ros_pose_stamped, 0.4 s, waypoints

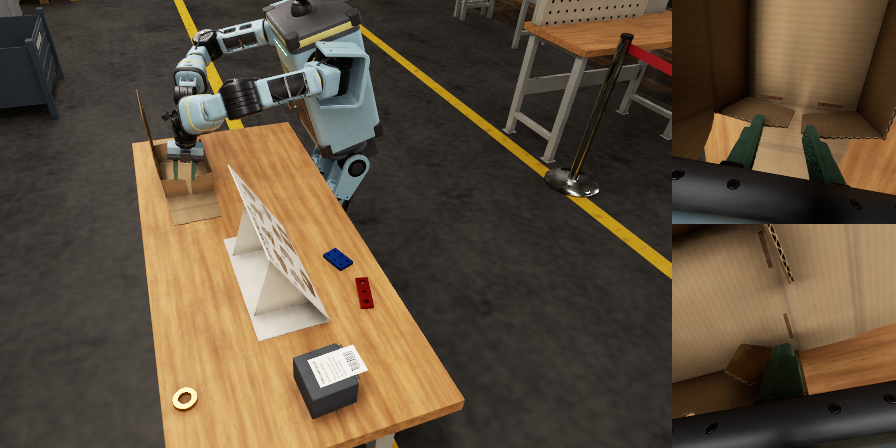R 458 -95 851, -1 -1 -100, -2 -100 1, 0. L 516 147 883, 17 -1 -99, -98 10 -17, 43. Base. Camera 532 1650 1810, -28 -74 -62, -94 33 3
right_pose: {position: {x: 0.4583, y: -0.0955, z: 0.8506}, orientation: {x: 1.000, y: -0.009, z: -0.003, w: 0.004}}
right_gripper: {position: 0.0000}
left_pose: {position: {x: 0.5157, y: 0.1473, z: 0.8830}, orientation: {x: -0.668, y: 0.739, z: -0.063, w: 0.059}}
left_gripper: {position: 0.0432}
base: {forward: 0.0000, left: 0.0000, turn_left: 0.000}

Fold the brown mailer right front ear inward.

right_pose: {position: {x: 0.4456, y: -0.0604, z: 0.8724}, orientation: {x: 1.000, y: -0.009, z: -0.003, w: 0.001}}
right_gripper: {position: 0.0120}
left_pose: {position: {x: 0.5146, y: 0.1490, z: 0.8640}, orientation: {x: -0.669, y: 0.740, z: -0.051, w: 0.048}}
left_gripper: {position: 0.0460}
base: {forward: 0.0000, left: 0.0001, turn_left: 0.000}
